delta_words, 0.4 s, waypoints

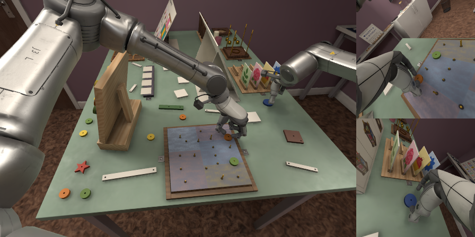R 412 482 591, 0 100 0, 46 0 89, 33, tips 14 17 124, 16 85 125, 7 47 80, -11 44 71. L 179 478 378, 0 100 0, -91 0 42, 7, tips 17 -34 122, 18 -67 124, 7 -47 80, -11 -44 71. Base. Head 12 46. Camera 514, 0 72 69, 100 0 0

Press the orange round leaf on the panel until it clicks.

R left 1 down 8 tipaway 0 close 1t500500500i500500500m500500499r500500500 L down 1 tipaway 0 close 1t500500500i500502500m500500500r500500500
